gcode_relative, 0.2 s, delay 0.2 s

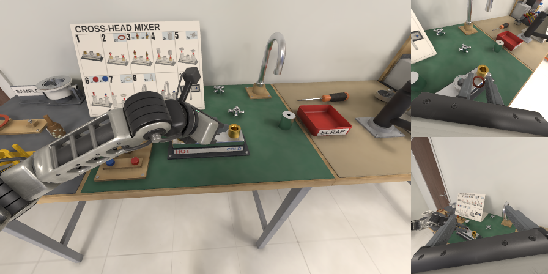R 335 -317 389, 79 62 -7, 62 -78 11, 110. L 464 -40 113, 58 -59 -57, -72 -70 0, 27. Base. Head -1 44. Camera 122 -2 399, 72 -1 -69, -2 -100 0

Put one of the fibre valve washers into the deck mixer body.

T2 G91 G1 X0.4 Y-1.0 Z0.1 A0.2 B-0.1 C0.1 S23.3
